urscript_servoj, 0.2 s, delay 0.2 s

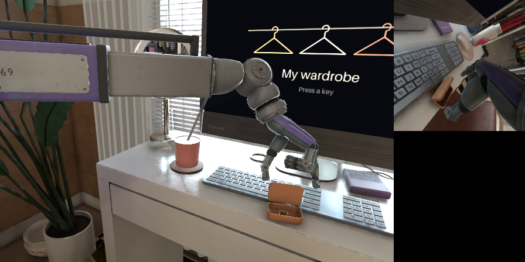R joints 90 88 167 -31 -67 30, -37 -712 83, -24 20 -95, -48 -87 -6, 55, tips 15 -3 122, 15 98 120, 6 37 87, -9 32 78, -18 32 70. Torso joints 591. Camera -445 -394 335, 92 -25 -30, -26 -97 2
servoj([1.5685, 1.5360, 0.167, -0.5488, -1.1620, 0.5192])
rq_move(103)
set_thumb([0.015, -0.003, 0.122])
set_index([0.015, 0.098, 0.120])
set_middle([0.006, 0.037, 0.087])
set_ring([-0.009, 0.032, 0.078])
set_little([-0.018, 0.032, 0.070])
set_torso([0.591])

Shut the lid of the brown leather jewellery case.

servoj([1.5244, 1.5267, 0.179, -0.6449, -1.2133, 0.5628])
set_thumb([0.015, -0.004, 0.122])
set_little([-0.017, 0.033, 0.071])
